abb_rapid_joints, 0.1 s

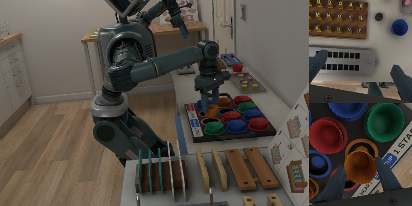R joints 104 93 -96 112 -87 98 -116, 342 -463 936, 0 1 -100, -71 -71 -1, 49. L joints 122 83 -84 134 -76 97 -136, 336 299 1069, 37 -6 -93, -16 -99 1, 110. Torso joints 326. Base. Camera 174 -1610 1403, -3 94 -35, 100 -1 -10
T_ROB_R: MoveAbsJ [104.2,93.1,-95.6,111.5,-87.3,98.0,-116.4], vmax, fine, tool0;
T_ROB_R: g_MoveTo 49.3;
T_ROB_L: MoveAbsJ [122.0,82.7,-84.3,133.9,-75.7,97.4,-135.6], vmax, fine, tool0;
T_ROB_L: g_MoveTo 110.0;
Set_torso [326.4];
Set_base [0.0,0.0,0.0];

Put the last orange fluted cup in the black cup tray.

T_ROB_R: MoveAbsJ [103.0,93.5,-96.3,111.9,-88.0,96.3,-116.5], vmax, fine, tool0;
T_ROB_R: g_MoveTo 47.4;
